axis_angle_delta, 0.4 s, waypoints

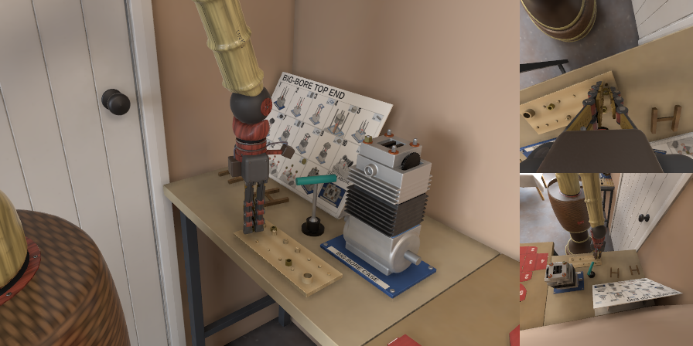R 584 5 38, 0 0 -100, 57 82 0, 12. Base. Camera -58 -507 562, 71 54 -44, 61 -79 0

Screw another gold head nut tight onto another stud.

position: 0.0 0.0 15.7; rotation: -0.03 0.00 -1.00 1.5; gripper: 0.7
